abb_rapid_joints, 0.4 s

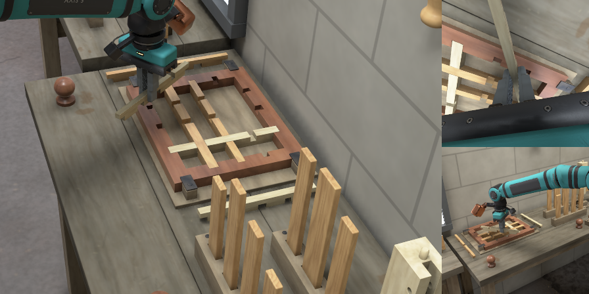R joints -3 25 83 0 71 -12, 897 51 796, -1 0 -100, -26 97 0, 11. Camera 139 -931 1662, 55 55 -63, 74 -67 5
MoveAbsJ [-3.0,25.0,83.3,0.4,71.3,-12.3], vmax, fine, tool0;
g_MoveTo 10.8;

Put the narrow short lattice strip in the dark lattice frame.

MoveAbsJ [-2.4,34.9,67.1,0.1,77.2,18.9], vmax, fine, tool0;
g_MoveTo 0.1;
